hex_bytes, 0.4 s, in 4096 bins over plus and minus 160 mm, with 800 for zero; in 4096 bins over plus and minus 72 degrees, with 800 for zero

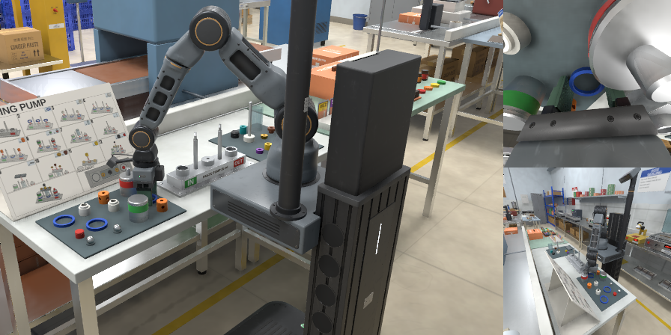R -269 716 1308, 0 100 0, 3 0 100, 53. Base. Camera 730, 2 43 90, 100 -4 0

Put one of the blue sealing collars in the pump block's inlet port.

7868AF4618008037B47D4800800800
